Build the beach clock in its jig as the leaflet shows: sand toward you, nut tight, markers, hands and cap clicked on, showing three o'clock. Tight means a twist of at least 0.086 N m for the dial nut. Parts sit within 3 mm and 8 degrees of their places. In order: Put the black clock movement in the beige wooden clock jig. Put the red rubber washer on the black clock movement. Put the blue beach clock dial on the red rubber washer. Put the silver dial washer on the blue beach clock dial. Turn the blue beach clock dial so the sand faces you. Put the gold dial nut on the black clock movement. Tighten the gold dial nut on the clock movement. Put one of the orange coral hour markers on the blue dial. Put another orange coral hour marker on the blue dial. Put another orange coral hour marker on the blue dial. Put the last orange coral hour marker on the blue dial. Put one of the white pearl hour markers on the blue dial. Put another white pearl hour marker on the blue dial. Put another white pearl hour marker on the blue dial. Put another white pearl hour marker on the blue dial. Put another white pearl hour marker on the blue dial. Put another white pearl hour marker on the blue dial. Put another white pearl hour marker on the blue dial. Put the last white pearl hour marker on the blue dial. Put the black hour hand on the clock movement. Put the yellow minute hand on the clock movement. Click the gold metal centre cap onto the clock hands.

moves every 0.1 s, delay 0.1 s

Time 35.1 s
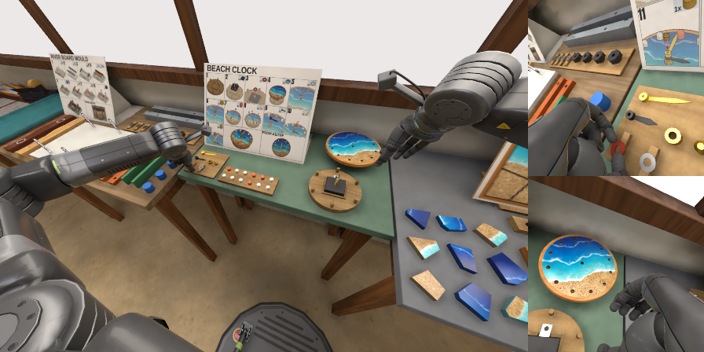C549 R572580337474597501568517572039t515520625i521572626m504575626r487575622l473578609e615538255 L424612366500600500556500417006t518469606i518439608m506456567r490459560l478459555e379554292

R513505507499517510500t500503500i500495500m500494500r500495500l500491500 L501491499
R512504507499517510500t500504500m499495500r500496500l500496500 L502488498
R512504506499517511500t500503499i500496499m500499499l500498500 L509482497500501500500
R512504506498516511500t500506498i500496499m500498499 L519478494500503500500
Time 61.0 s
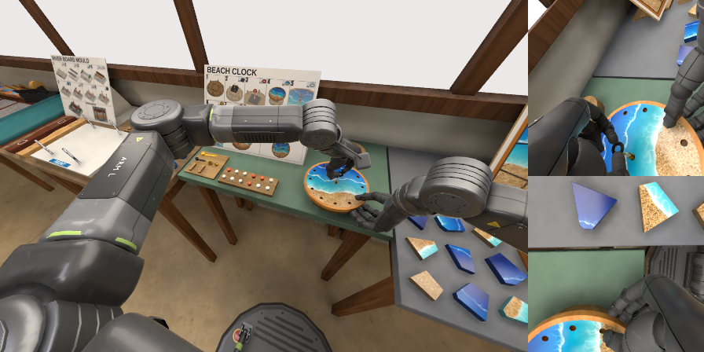C549 R559605318462555574525583451009t515535624i522559625m505560625r488562621l473556609e622565242 L547596336500600500413500451004t518468607i518441609m506456567r490459559l478460554e446547328

hold
hold
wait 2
L497504499
L496509499
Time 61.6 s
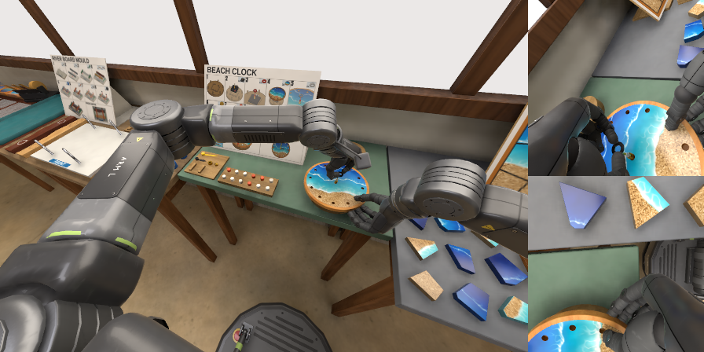C549 R558605318464555575525583450009t515535624i522559625m505559625r488562621l473556609e622565243 L547596336500600500413500451004t518468607i518441609m506456567r490459559l478460554e446548328

R499499499499501500500 L496513499
L499514499
L500515499
L500514499t499499499
